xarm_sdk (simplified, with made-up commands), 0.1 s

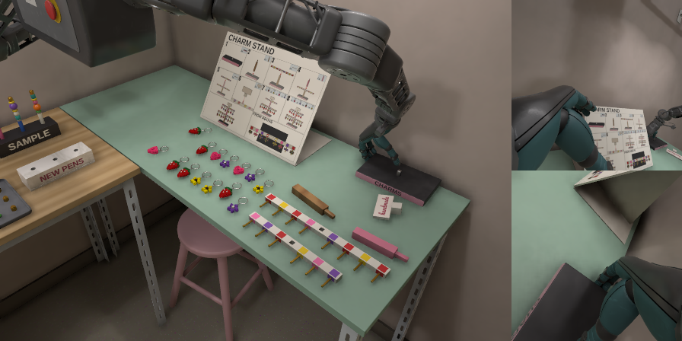R 546 -452 38, 25 -38 -89, 13 92 -36, 84, tips 16 -5 124, 22 94 126, 5 94 125, -13 92 123. L 243 259 313, 15 -84 -53, -92 7 -38, 96, tips 15 12 123, 21 -106 124, 4 -106 125, -13 -107 122. Base. Camera -386 -845 724, 57 55 -61, 69 -72 0
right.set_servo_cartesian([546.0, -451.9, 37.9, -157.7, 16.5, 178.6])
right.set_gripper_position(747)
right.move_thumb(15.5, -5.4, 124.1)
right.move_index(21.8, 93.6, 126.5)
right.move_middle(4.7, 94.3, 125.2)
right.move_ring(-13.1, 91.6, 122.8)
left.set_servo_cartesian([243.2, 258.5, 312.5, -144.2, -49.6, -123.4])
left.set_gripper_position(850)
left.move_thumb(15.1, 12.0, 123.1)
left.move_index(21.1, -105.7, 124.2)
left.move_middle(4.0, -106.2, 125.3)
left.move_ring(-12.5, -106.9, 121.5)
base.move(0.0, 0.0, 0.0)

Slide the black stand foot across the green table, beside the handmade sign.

right.set_servo_cartesian([539.6, -478.4, 36.5, -155.3, 15.4, 178.2])
right.set_gripper_position(615)
right.move_thumb(15.4, -5.5, 124.0)
right.move_index(20.2, 77.8, 127.0)
right.move_middle(4.1, 73.6, 122.7)
right.move_ring(-8.1, 88.6, 123.8)
left.set_servo_cartesian([242.1, 253.4, 311.1, -144.0, -49.9, -123.5])
